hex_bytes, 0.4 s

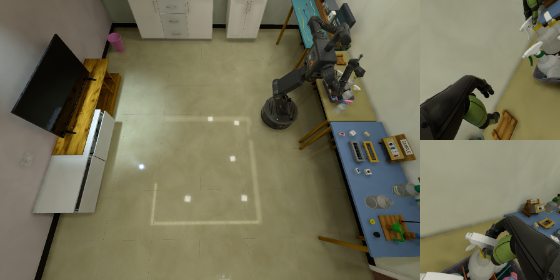R 1634 1440 1361, 43 88 19, 68 -18 -71, 15, tips 15 28 125, 24 58 126, 7 58 125, -10 42 56, -22 42 51. L 1568 1420 1729, 40 92 3, -81 34 49, 41, tips 15 -18 124, 24 -75 125, 6 -75 125, -10 -40 66, -21 -39 60. Base. Camera 2482, 2 93 38, 100 -2 0

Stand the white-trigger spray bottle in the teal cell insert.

6E37ABA3C811802809FF380080080080080080080080080080080080080080080080080080080080080090F800800800800800800800800800800800800800800800800800800
